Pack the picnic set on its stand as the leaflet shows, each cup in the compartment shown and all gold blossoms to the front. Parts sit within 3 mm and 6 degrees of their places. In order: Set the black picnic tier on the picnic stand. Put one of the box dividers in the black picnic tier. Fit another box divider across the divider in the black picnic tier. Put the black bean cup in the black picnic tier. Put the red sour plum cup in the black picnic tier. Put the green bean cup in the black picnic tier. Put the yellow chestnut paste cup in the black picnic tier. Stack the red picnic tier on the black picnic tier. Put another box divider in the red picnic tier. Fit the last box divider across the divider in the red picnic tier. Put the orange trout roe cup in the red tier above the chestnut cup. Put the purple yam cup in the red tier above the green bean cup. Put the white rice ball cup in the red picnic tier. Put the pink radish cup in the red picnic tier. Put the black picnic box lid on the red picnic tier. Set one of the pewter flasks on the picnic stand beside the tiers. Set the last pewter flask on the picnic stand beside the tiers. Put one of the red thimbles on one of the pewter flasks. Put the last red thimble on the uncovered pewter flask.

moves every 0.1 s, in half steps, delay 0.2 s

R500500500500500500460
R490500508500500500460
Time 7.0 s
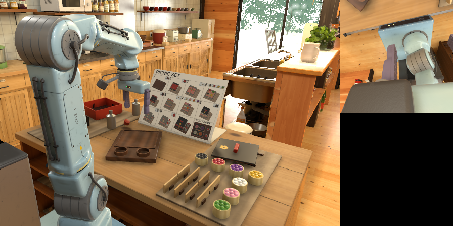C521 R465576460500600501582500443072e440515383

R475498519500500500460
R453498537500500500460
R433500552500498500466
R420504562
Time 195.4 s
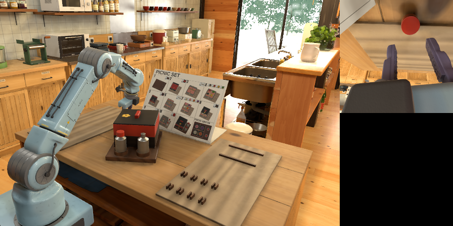C521 R448624576484596523455514412042e432545492

R502512498
R504526494
R506536492
R504536492
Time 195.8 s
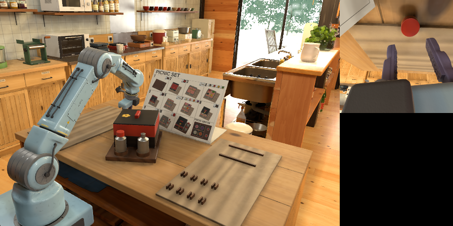C521 R448626575484596523455514412042e432545492

R498534498e512512506
R492530502498500500500e508514508
R492520504
R494512502
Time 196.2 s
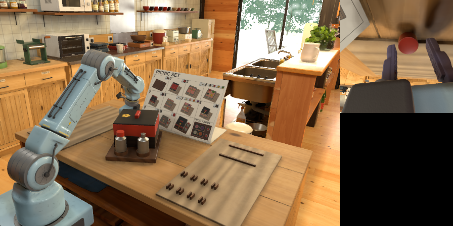C521 R448633574484596523455514412042e434547493

hold
R500502500
R500500500500500500483
hold
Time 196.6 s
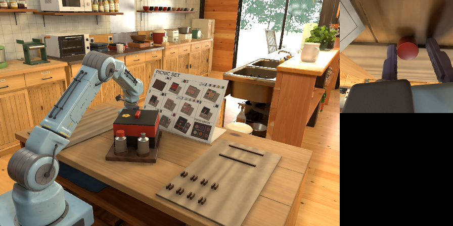C521 R448636575484596523455513412042e434549494

hold
hold
hold
hold
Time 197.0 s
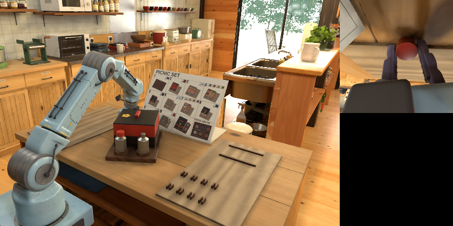C521 R448636575484596523455513412029e434549494

R500500500500500500495
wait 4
R500482500
R500458500
R502430492498500498500
R504414482494498496500
R509406466490498496500
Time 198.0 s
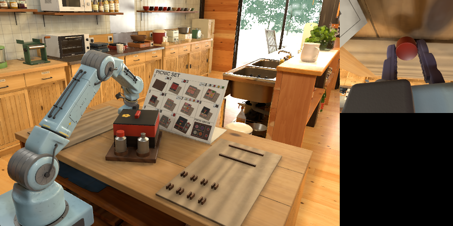C521 R447631575484596523455513412029e433547493

R517410450488498494500
R524422431486498492500
R528434419484498492500
R530446411484498492500
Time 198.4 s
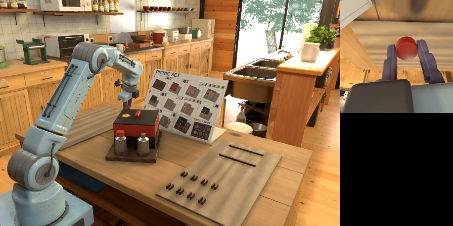C521 R450612568487598517457509410029e428539486

R533456405484500492500
R533468401484500492500
R535476397484498492500
R535482395484498492500
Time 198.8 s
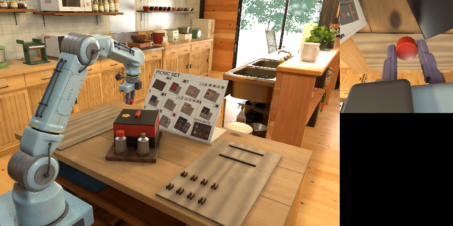C521 R456599549494600506458503409029e424530474

R535486395484498490500
R537490393484498490500
R537496395484498492500
R537502395484498492500
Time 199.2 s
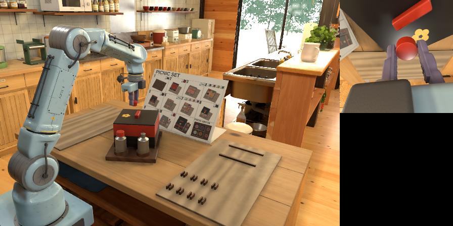C521 R465594523502600493459495409029e419522460

R535506395484498492500
R533512399486500494500
R530524413490500494500
R520540445
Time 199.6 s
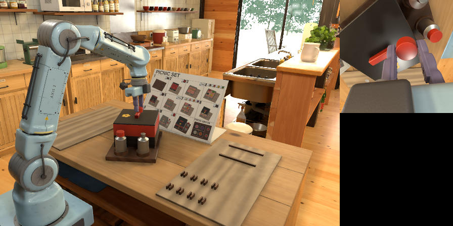C521 R472594503508598484460488409029e417520453

R509550478
R502548498
R500536500
R498518500
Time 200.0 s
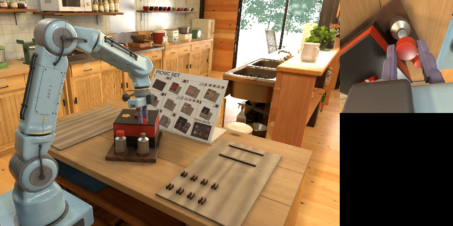C521 R477602490511597480460485410029e417519450

hold
hold
hold
R500510500
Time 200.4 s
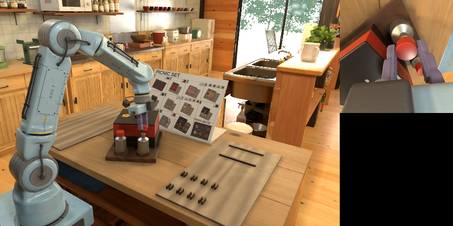C521 R477607490511597480459485410029e418520452

R500518500
R500518500
R500512500
R500506498
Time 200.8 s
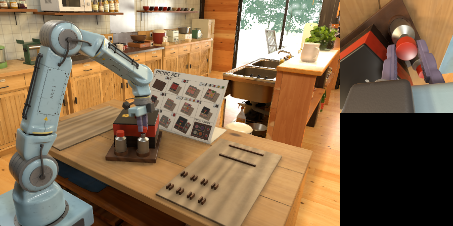C521 R477610490510597480460485410029e419520452

R498502496502500500500
R498502498510500496500
R500506500518500491500
R500508500518500491500
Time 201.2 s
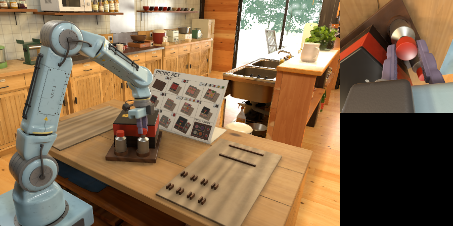C521 R476611490511598481460487409029e419520453

R500510500514500494500
R500510500508500498500
R500508500
hold
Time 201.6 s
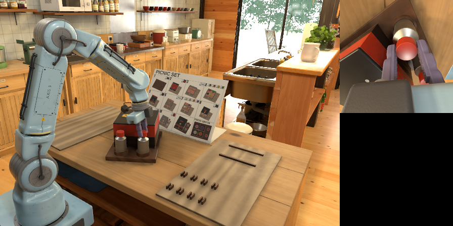C521 R476613490516598493459500409029e416519449

R500502500
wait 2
R500500500500500500510
R500500500500500500507
hold
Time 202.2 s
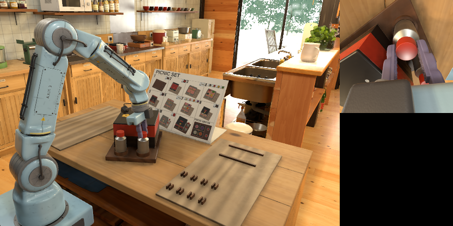C521 R476614490516598493459501409029e417519449

hold
R500494502
R502480504
R502458506
